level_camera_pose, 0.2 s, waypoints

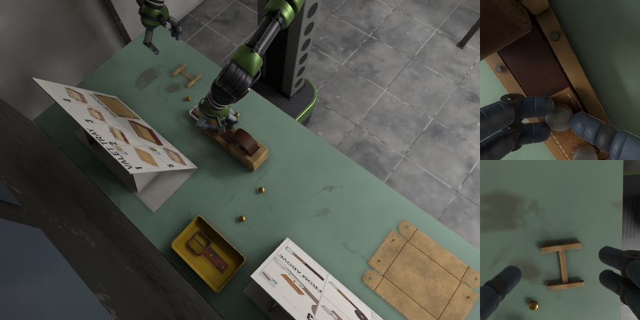R -296 775 755, 1 100 2, 69 -2 73, 69, tips 0 -43 145, 12 42 146, -12 42 146. L -119 868 476, 1 100 1, -97 1 -24, 14, tips 0 17 130, 12 -14 132, -12 -14 132. Base. Camera 903, -6 92 38, 100 6 0
R426694439501600502569498573069t500500500i500500500m500500500 L470717369501600501403501476014t500500500i500500500m500500500 B500500500

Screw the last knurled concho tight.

Rm500499500 L470717369501600501403501477000t500495497i500502497m500503497
